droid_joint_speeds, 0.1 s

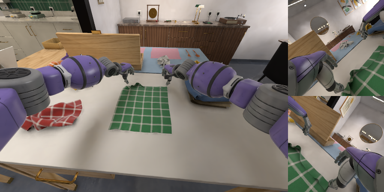R joints 108 21 -88 54 50 -30 39, 779 -87 876, 33 9 -94, 91 25 34, 57, tips 14 11 124, 21 83 126, 4 83 126, -13 84 122. L joints 113 26 -100 54 70 -21 26, 779 138 876, 33 -11 -94, -89 29 -34, 58, tips 14 -11 125, 21 -84 126, 4 -83 125, -13 -84 122. Torso joints 372. Base. Head 4 42. Camera 187 6 1258, 74 5 -67, 7 -100 0

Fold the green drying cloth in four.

[0.04, 0.04, 0.01, 0.23, -0.08, -0.33, 0.17, 0.32, 0.000, 0.000, 0.000, 0.000, 0.010, 0.000, 0.000, 0.010, 0.000, 0.000, 0.000, 0.000, 0.07, 0.12, 0.01, 0.31, -0.29, -0.29, 0.40, 0.32, 0.000, 0.000, 0.000, 0.000, -0.011, 0.000, 0.000, -0.011, 0.000, 0.000, -0.011, 0.000, 0.000, 0.000, 0.000, 0.00, 0.00, 0.00]
